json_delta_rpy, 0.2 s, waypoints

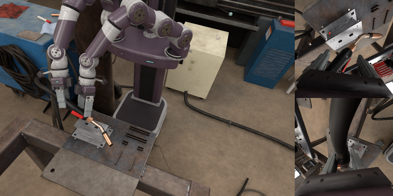R 560 -193 849, 46 25 -85, -80 -30 -53, 41. L 547 -107 828, 52 5 -85, 54 75 38, 85. Base. Camera 982 287 1528, -65 -16 -74, -33 94 8

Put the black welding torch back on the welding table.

{"right": {"position": {"x": 9.4, "y": 16.6, "z": -1.7}, "rotation": {"roll": 2.8, "pitch": -0.1, "yaw": 0.5}, "grip": 0.33}, "left": {"position": {"x": -0.4, "y": 17.9, "z": 16.6}, "rotation": {"roll": 1.8, "pitch": -0.4, "yaw": -0.5}}, "base": {"forward": 0.0, "left": -0.1, "turn_left": 0.0}}
